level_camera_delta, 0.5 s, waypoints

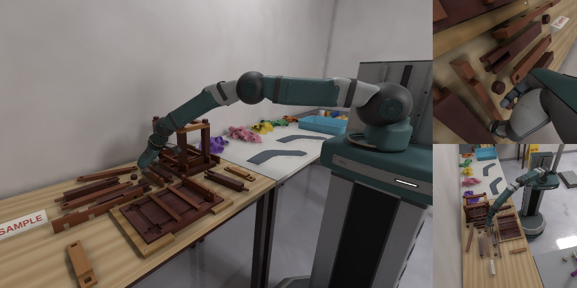R -290 406 835, -10 75 65, -75 38 -54, 15, tips 15 25 124, 15 68 125, 6 44 74. Base. Camera 1267, 0 33 94, 100 0 0

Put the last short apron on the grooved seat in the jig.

R500527500500500500499t500500500i500500500m500500499
